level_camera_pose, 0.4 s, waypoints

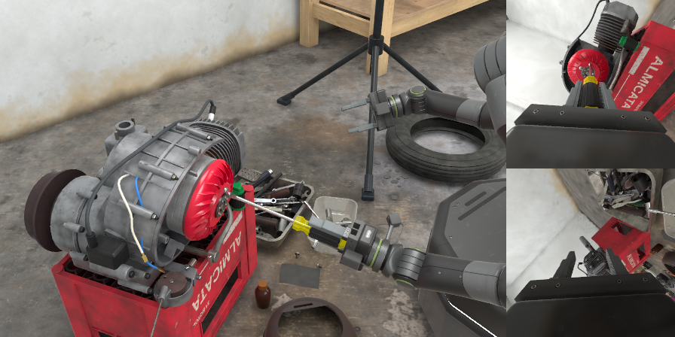R 246 806 1373, -97 23 -8, 23 77 -60, 58. L 94 746 837, -89 -19 40, -6 95 31, 31. Camera 1117, -2 58 82, 100 4 0
R561702593403523492523577440058 L523686459411481540494595531031

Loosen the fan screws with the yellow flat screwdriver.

L523682459410490542504595531000
